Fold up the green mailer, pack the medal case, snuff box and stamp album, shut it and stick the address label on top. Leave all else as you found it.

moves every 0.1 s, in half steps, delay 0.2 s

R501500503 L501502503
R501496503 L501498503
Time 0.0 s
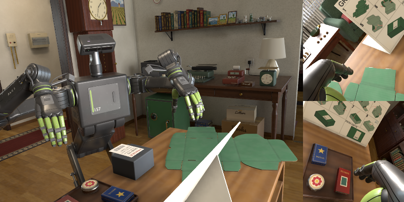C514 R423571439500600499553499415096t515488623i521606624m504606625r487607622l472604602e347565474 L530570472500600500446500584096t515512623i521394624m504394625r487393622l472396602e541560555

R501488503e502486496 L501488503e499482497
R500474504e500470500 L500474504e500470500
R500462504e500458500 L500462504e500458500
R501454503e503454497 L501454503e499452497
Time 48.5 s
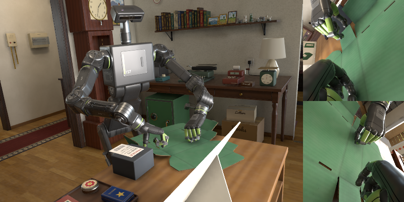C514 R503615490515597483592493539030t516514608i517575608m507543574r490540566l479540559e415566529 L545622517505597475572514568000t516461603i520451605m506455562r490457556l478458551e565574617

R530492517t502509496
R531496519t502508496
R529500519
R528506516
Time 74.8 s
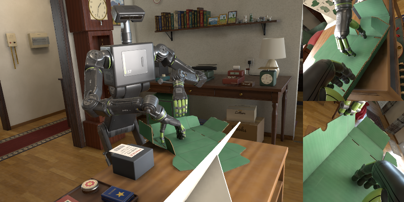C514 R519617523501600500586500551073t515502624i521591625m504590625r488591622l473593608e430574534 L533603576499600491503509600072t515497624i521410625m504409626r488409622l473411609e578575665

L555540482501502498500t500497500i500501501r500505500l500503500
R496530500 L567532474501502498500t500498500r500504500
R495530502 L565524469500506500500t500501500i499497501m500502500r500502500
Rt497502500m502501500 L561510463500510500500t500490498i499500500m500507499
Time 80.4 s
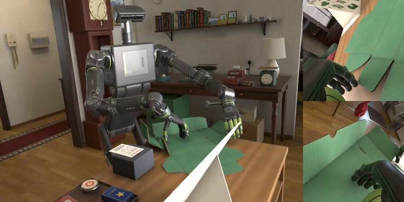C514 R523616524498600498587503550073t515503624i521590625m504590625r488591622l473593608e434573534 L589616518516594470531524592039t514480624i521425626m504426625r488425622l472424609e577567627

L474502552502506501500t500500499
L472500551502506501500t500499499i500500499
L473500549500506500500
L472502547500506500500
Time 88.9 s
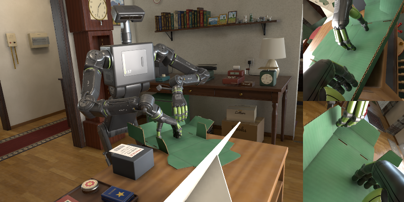C514 R515617527502600499586499551073t515503624i521591625m504591626r488591622l473593608e425575535 L533612574500600492498508600040t515480624i521426626m504426625r488425622l472424609e582569662

Rm498511500 L509470443499526502500
L485478444499526502500
L468486448498524499500t500497500
L452494458500524500500
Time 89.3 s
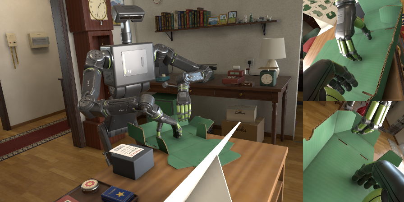C514 R515617527501600499586499551074t515503624i521591625m504592625r488591622l473593608e425575535 L536605564498600492516508598043t515483625i521426626m504426625r488425622l472424609e585564655

Rm499510501 L443502470500524500500t501496500
L441512486500522500500t501495499e489506459
Rt499501500 L444516500500520500500t501495499
L461500499499518502500
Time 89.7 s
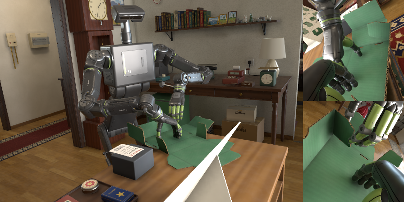C514 R516617527501600499586500551074t516503624i521591625m504592625r488591622l473593608e425575535 L525604556497600492534509594042t514482625i521426626m504426625r488425622l472424609e583565643

Rm499509501 L487478490499516502500
Rt499501501 L520460478500514500500t501499500
R497532501503500503500 L547452470500514500500
Rt498501501m499508502 L574458473499520502500t501501500
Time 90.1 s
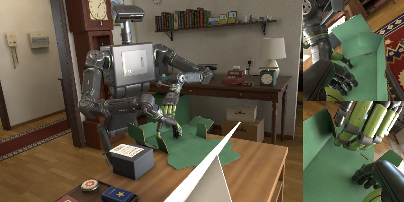C514 R515617527501600499586500551074t516503624i521591625m504592625r488591622l473593608e425575535 L519601555496600492546509588038t514479624i521426626m504426625r488425622l472424609e582564637

L592468478499526502500t500502500
L602476473499530502500
Rm499507501 L599486461497532501500
L586504445494532498500
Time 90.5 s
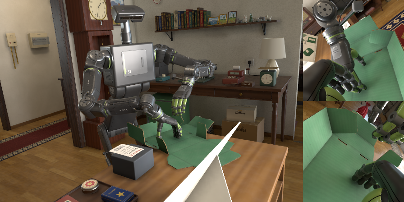C514 R516617527501600499586500551074t516502625i521591625m504592625r488591622l473593608e426575535 L536592549494600493560509580039t515480624i521426626m504426625r488425622l472424609e587555638

L572520432492530494500
L554528434490524492500
Rt497503499 L538530446490518492500
L521522470
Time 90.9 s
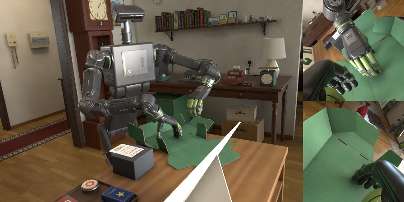C514 R516617527501600499586500551074t516502625i521591625m504592625r488591622l473593608e426575535 L553593537494599490576511564040t515480624i521426626m504426625r488425622l472424609e585553630

hold
R495532502m498506502
hold
Rm498505502
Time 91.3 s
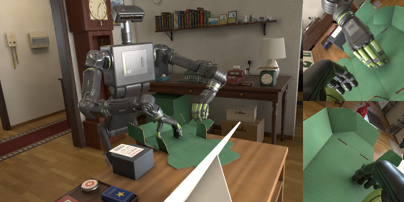C514 R516617527501600500586499551075t516502624i521591625m504592625r488591622l473593608e426575535 L557596531496599487580511559040t515480624i521426626m504426625r488425622l472424609e582554624

Rt497503501
Rt497504501 L501504498
Rm499505501 L503504499
Rm499505501
Rt496504500
Rm499504501
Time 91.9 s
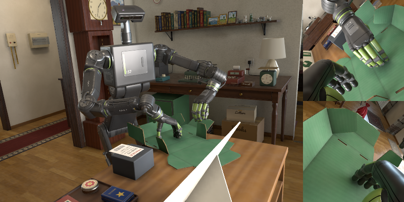C514 R516617527501600500586499551074t515502624i521591625m504592625r488591622l473593608e426576535 L557596532496599487580511559040t515480624i521426626m504426625r488425622l472424609e582554624

Rt496505500
L499510497t500496501i500507500m500505500r500505500l500504500
R496534500 L498524499
L498536499t500496500i500507499m500505500r500505500l500504500
R496536500m500503502 L498540499t500494500i500507500m500505500r500505500l500505500
L499540497i500506500m500505500r500505500l500505500
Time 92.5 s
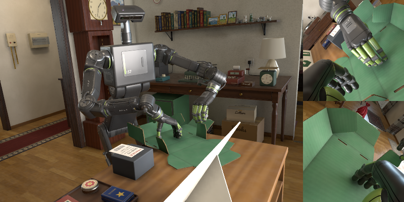C514 R516617527501600500586500551075t515502624i521591625m504592625r488591622l473593608e426575535 L557600532496599487580511559031t515477625i521432626m504430625r488429622l472427609e581555624

Rt496506501 L500536500t500495500i500505500m500505500r500505500l500505500
L500526500t500495500i500506500m500505500r500505500l500506500
Rm499503502 L501514498t500495500i500506500m500505500r500505500l500506500
Rt496507500 Lt500495500i500506500m500505500r500505500l500506500
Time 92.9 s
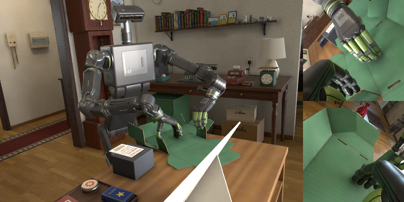C514 R516617527501600500586499551075t515502624i521591625m504591625r488591622l473593608e426576535 L557607532496599487580511559019t515471625i521439626m504436625r488436622l472433610e579559624

Lt500495500i500507500m500505500r500505500l501506500
Lt500494500i500506500m500505500r500505500l501506500
Lt500494500m500505500r500506500l500506500
Rt495508500m499502501 Lm500505500r500506500l500505500
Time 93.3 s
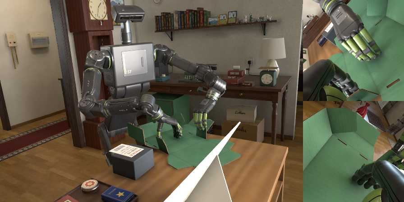C514 R516617527501600500586499551075t515502624i521591625m504591625r488591622l473593608e426576535 L557608532496599487580511559006t515465625i521446626m504442626r488442622l472441610e579560624

L501504498t500493498i500506498m500501499r500509500l500507500
L497502503495500496500t502480491i499514494m500504497e509492510
L489498511487500490500t504467484i498520491m500507496r501506497
Rt495509500 L483496521482500486500t505463480i498521490m500507496r502508496
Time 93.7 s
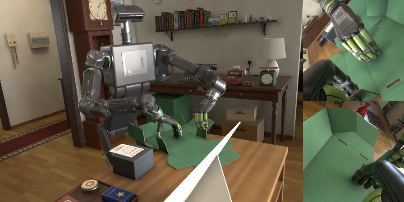C514 R516617527501600500586500551075t515502624i521591625m504592625r488591622l473593608e426576535 L556608532497599486580511559000t515463625i521449626m504447625r487449623l472449610e579560624

L478496528478500484500
L474498530476500484500i498521490r501507497
R494536500m499501502 L472502532476500484500m501506497
L470506531476500484500
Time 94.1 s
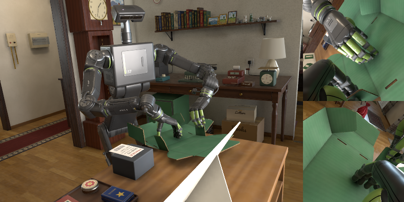C514 R516617527500600500586500551075t515502624i521591625m505592625r488591622l473593608e426575535 L554606535508595471581510557000t514461624i520450626m504449624r487449623l472451610e583560632

Rt495510501m498500502 L469512533478500484500
L469518533478500484500
Rm497499502 L469524533478500484500
L471530529480500485500
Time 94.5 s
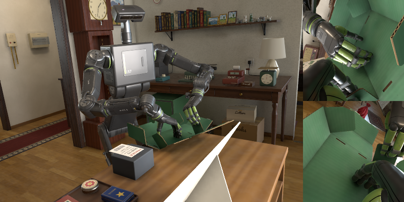C514 R516617527501600500586500551075t515502624i521591625m505592625r488591622l473593608e426575535 L550606540521586454583509555000t513461624i520450626m505449624r487449623l472451610e585561643

Rm497499502 L475534524484500487500t509464481r502508496
R493520497500504504500t496511500 L482532518490500492500
R491490496500508506500t497511500 L489526511
R487460501497516507500m498497502e481478483
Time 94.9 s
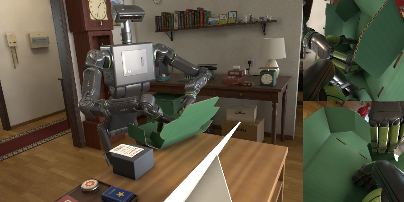C514 R515617528500600499586500551074t513503625i521591625m504592625r488591622l473593608e426575535 L546608544531574440584508554000t511461624i520450626m505449624r487449622l472451610e583567651

R481434509497526507500t503494500m500498500
R474434522497532507500t504491500m502499498 Lt512464481
R470448526498534506500m502500498
R470464531498536506500
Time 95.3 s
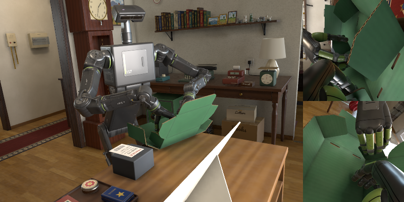C514 R512607529495600498592505538067t512509625i521591625m502590627r488591622l473593608e422572532 L545608544532573439584508554000t511461624i520450626m505449623r487449622l472451610e582569653

R469476533500538506500
R470484535500538504500
R470490535500536504500
R472496536501536507500t500499500 Lt513464481m500505498
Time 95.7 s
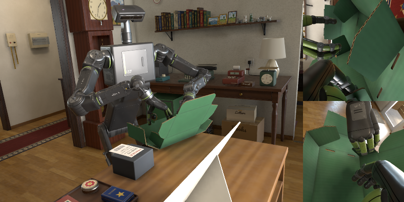C514 R505599535491600499599509511072t515504625i521591625m504590625r488591622l473593608e414570532 L545608544532573439584508554000t512461624i520450626m505449623r487449622l472451610e582569653

R474502537501536507500
R474506537501536507500
R475508535501536507500
R477510534501534507500
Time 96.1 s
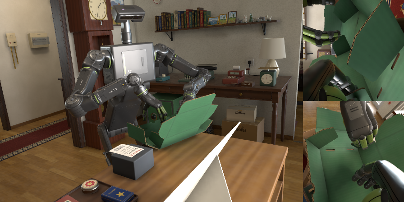C514 R499598544487599502598513484073t515503625i521591625m504590625r488591622l473593608e411572534 L545608544532573439584508554000t512461624i520450626m504449624r487449622l472451610e582569653

R479512530502532505500 Lt514464480i498522489
R484512522501522503500
R492506510501510503500
hold
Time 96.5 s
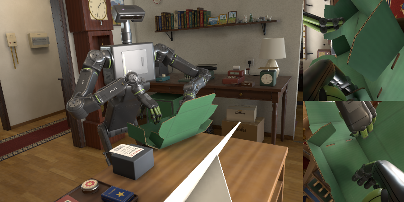C514 R494600550485599507590517460073t515503625i521591625m504590625r488591622l473593608e411576537 L545608544532572439584508554000t513461624i521450626m504448624r487449622l472451610e582569653

R500502500
hold
hold
Lt515464481
R500504500
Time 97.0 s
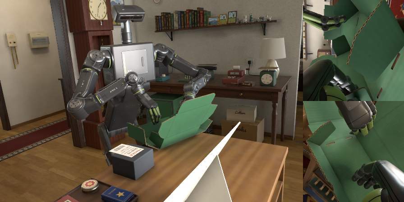C514 R494600551484598508589518458073t515503625i521591625m504590625r488591622l473593608e411577537 L545608544532572439584508554000t513461624i521449626m504448624r487449622l472451610e582569653

hold
R500504500
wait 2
R495530502500496500500t500504500i500494500m500495500r500495500l500495501
R492556503500494500500
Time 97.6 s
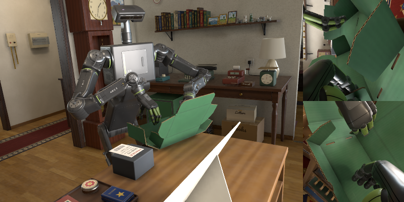C514 R494600551484598508589518458073t515503625i521591625m504590625r488591622l473593608e411577537 L545608544532572439584508554000t513461624i521449626m504448624r487449622l472451610e582569653

R498562495
R510554482498498499500m500499500
R517540475t501509500i500495500m500497500 Lt516464480r502508496
R520530474t500502500i500498500m500499500
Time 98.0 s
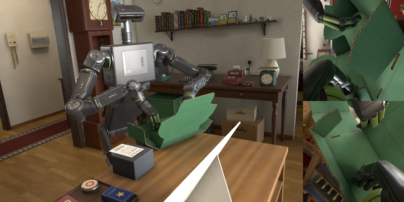C514 R494611550483598507590518461064t515506625i521585625m504586625r488586622l473588609e407579540 L545608544532573439584508554000t514461624i521449626m504448624r487449622l472451610e582569653

R517526479501500498500i501501500m500501500
R511526485m500502500 L497522507503500503500
R506528485t500499500i500509501m500505501 L495524513494502504500
R507526483i500514501m499508502 L494526519484504502500
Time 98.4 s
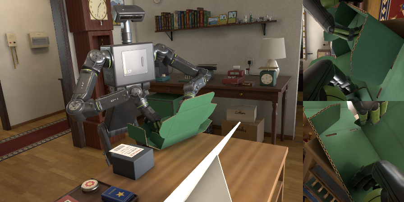C514 R498616546485599507591516462055t515508625i521576624m504580624r488586622l473588609e409580541 L545608544532572439584508554000t515461624i521449626m504449624r488449622l472451610e582569653

R505524483i499518501m499511502 L490530520479502493500
R505522483i499521501m499512503r499502500 L486534518479498487500
R504518484t499501500i499523501m499513503 L485538515489492485500
R502516486i499524500m499513503 L487538510500486485500
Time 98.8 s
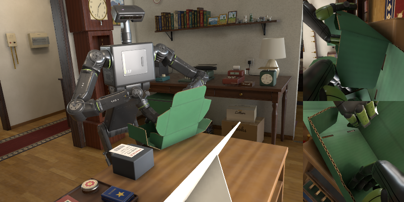C514 R500616544486599506591515462055t515507625i521574624m504579623r488585622l473588609e409580541 L544610547534561428586511550000t515461624i521450626m504448624r488449622l472451610e580573659

R500518489i499523499m499513502 L492534503507480488500
Rt499502499i499520498 L494534504510480491500t504464481m500507496r500505498
Ri499517498m500510501 L498532504507486494500
L502528505
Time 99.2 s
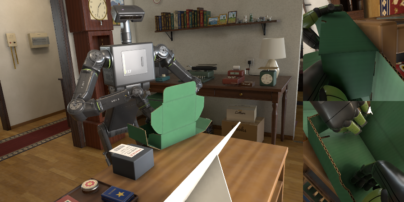C514 R500615542487599506591515462064t515507624i521587626m504585625r487586622l473588609e410579540 L542613548548555431581503559000t516461624i521449626m504449624r488449622l472451610e570584663

R500520496i500510498 Lm501506497l501502499
Rt500500501i500509499 L502528505502498501500
R499516497t500502501i500501500m500500501r501495500l500495500
R496494500501498507500t500501501i500489501m500496501 L502524505
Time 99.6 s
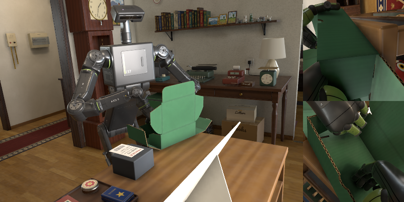C514 R500615542487599506591514462066t515509624i521593625m504586625r487586622l473588609e410580540 L542613548551555434579500562000t514461624i521449626m504449623r487449622l472452609e567586663

R495468502501494507500i500487500m500495500
R497434503t500499500m500495499r500498500 L502522505
R496414505501496503500t501514499i500497500m500497499
R494412498499492497500t502529495i500492500m500493499
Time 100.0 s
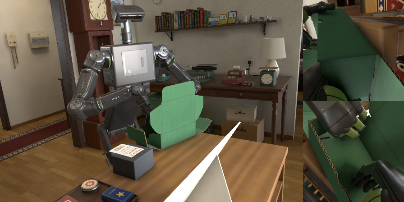C514 R500610542484599506592517464058t515509625i521583625m504582626r488582622l473583609e411578539 L542613548551555434579501562000t514461624i521449626m504449623r487449622l472452609e567587663

R490420487496486494500t500502500i500497500m500498500
R486444477493476491500t499490501i500501500m500501500
R482466471493470486500
R479480467494468484500t500494500
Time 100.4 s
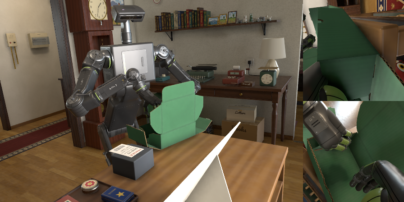C514 R498592540487599502595513471039t515523624i521577625m504578625r488581622l473583609e413572533 L542613548551555434579501562000t514461624i521449626m504449623r487449622l472452609e567587663

R478486465492468484500
R478488465492470482500
R479490463494470482500
R476494460494468482500
